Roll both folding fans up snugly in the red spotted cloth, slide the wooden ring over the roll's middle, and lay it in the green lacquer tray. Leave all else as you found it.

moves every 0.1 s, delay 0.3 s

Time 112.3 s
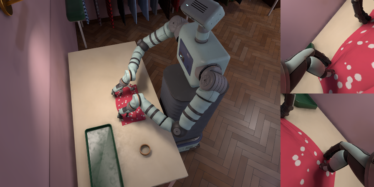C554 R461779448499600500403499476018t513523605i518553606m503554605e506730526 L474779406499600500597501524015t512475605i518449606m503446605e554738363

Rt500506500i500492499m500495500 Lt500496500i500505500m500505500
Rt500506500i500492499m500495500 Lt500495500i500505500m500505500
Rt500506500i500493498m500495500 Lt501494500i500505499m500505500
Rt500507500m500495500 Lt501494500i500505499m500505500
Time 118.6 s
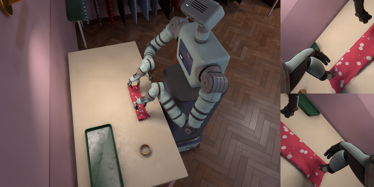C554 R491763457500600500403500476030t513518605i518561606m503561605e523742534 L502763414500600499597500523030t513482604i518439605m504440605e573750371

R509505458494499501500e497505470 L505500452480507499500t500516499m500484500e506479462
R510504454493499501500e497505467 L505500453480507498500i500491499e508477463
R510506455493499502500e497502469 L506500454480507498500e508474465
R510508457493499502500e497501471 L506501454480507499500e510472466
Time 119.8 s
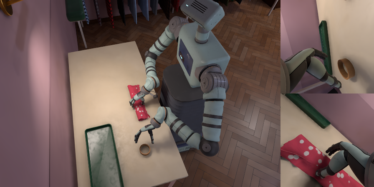C554 R496778426497599485404493474060t513503605i518575606m503575605e521744514 L508765352492564424600501490081t512508604i518414605m504413606e585717331

hold
hold
Rt499500499
L500498502
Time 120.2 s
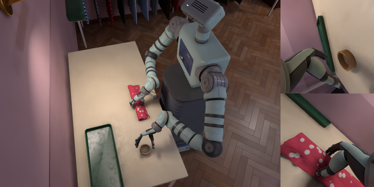C554 R497778427497599485404494474060t513503605i518575606m503575605e521744514 L508765349492562422599500490081t512508604i518414605m504413606e585717331

hold
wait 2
Rt500508501i500496500m500494500 L501510502
Rt500513501i500490500m500489500 L501522503
Rt500513500i500489499m500488500 L500523503
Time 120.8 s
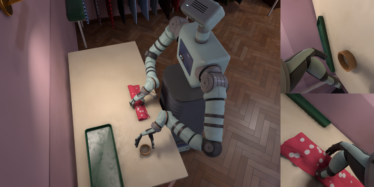C554 R497778427497599485404494474060t513503604i518575606m503575605e521744514 L508765350492562422599500490081t512508604i518414605m504413606e585717331

Rt500511500i500489500m500488500 L501519502
Rt500510500i500488500m500488500 L501516501
Rt500510500i500488500m500488500 L501513501
Rt500499500i500487500m500495500 L501507501
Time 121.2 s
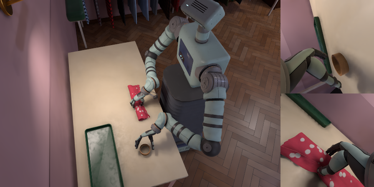C554 R497778427497599485404494474039t513514605i518565605m503565605e521744514 L508774350492562422599500490081t512508604i518414605m504413606e585721334

Rt500509498i500493498m501495498
Rt501515497i500491498m501494498
Rt501520495i500491496m500492497
hold
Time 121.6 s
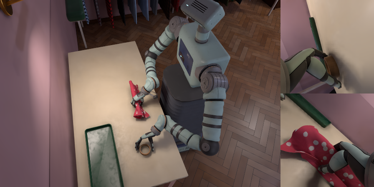C554 R497778427497599485404493474025t513517605i518553606m503556606e521744514 L508779350492562422599500490081t512508604i518414605m504413606e585723335

Rt501515496
Ri499490497
R501498501
Rt501516495m501495499
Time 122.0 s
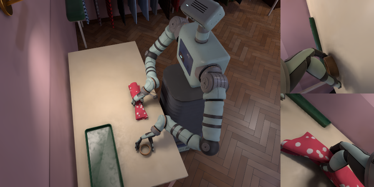C554 R497778427497599485404493474017t513523604i518553605m503553604e521744514 L508779350492562422599500490081t512508604i518414605m504413606e585723335

hold
Rm500494498
Ri499489496m500494498
Lt500497501i500502501m500501500
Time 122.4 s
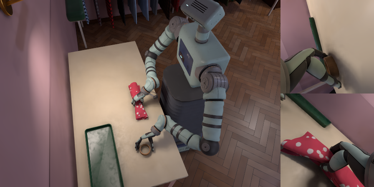C554 R497778427497599485404493474017t513523604i518553605m503553605e521744514 L508779350492562422599500490081t512508604i518414605m504413606e585723335

Lt500491501i500508501m500507500
Lt500486500i500513500m500511499
Ri500489497 Lm500511500
Lt500491499i500508499m500511500
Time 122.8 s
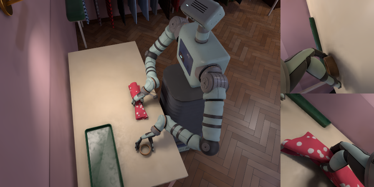C554 R497778427497599485404493474017t512523604i517553605m503553605e521744514 L508779350492562422599500490077t512505605i518416606m504415606e585723335

Lt500496500i499501500m500501500
Rt502517495m500494498 Lt501484501i499508501m500502500
Lt502474498i499515500m500505499
Li499517500m500507499
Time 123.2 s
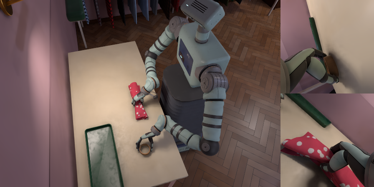C554 R497778427497599485404493474017t512523604i517553605m504553605e521744514 L508779350492562422599500490059t512497604i518425605m504425605e585723335

Lt501474496i499521498m500512498
Lt501474496
hold
Lt501473496m500510499
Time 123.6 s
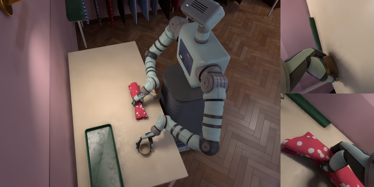C554 R497778427497599485404493474017t512523604i517552605m503553605e521744514 L508779350492562422599500490057t513494605i517424606m503424605e585723335

L500497501
R500493501500500495500m500493497 L498483501e496492495
R499487501501500487500 L494466501501500500500
R498485501502500483500i500489496 L493463505508500502500
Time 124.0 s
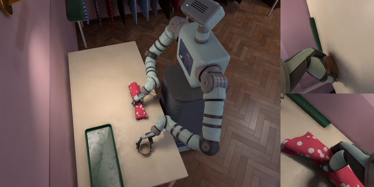C554 R497778427497599485404493474017t512523604i517552605m503553605e521744514 L508779350492562422599500490057t513495605i517425605m503426605e585723335

R498486501502499483500 L494470511516500505500
R499487501503499484500 L496479515522500506500
R499488501503499485500 L497485517524501507500
R499490500503499485500e486490491 L498490518525501507500e508484492
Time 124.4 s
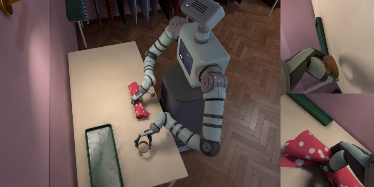C554 R496774427516598487404512474017t512523604i518552605m503553605e520743511 L505767352490568428599504490057t512495605i517425605m503426605e584716331

R499491500503499485500e479484494 L499493519526500507500e510486493
R498491501503500485500e482485494 L501493520527500507500e513489495
R498491501503500485500 L503494520527500508500e517491496
R499491501504499486500 L505495520527501508500
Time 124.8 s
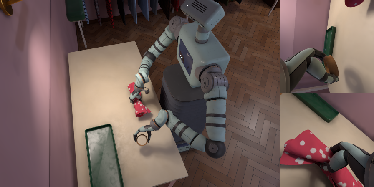C554 R497770427539592492410536474017t512523604i518552605m503553605e514739507 L503762360482588457598517493057t512495605i517425605m503426605e588710327

R500491501504499486500 L506496521527501508500
R499492500503499485500e486485493 L507496522527500508500
R499492500503499485500e483481495 L509496522527500508500
R499491501503499485500e485482494 L510497522527501507500
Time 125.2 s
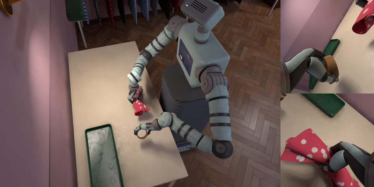C554 R496766427558581497421556476017t512523604i518552605m503553605e509734504 L504760370471596496596529502057t512495605i517425605m503426605e596708327

R499492502503500486500 L510497522526501507500t500472496i500519499m501509499
R499494501502500491500 L507498515518500505500
hold
L501498502501500501500
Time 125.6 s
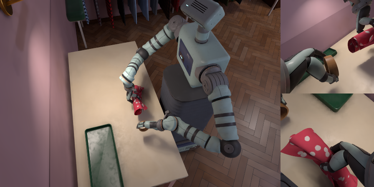C554 R496763427575566502436574478017t512523604i518552605m503553605e503727501 L507759380461586533592536515057t512495605i517425605m503426605e607714331

R501499501500500500500 L500498501
hold
hold
hold
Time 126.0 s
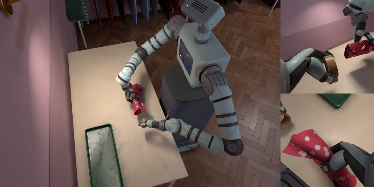C554 R496762427579561502440577479017t512523604i518552605m503553605e502726500 L508759383458580543591537520057t511495605i518425605m503425605e610716332

Lt503473496m500510499
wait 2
L494502505507507498500
L488504508515513496500
L485505507517514495500
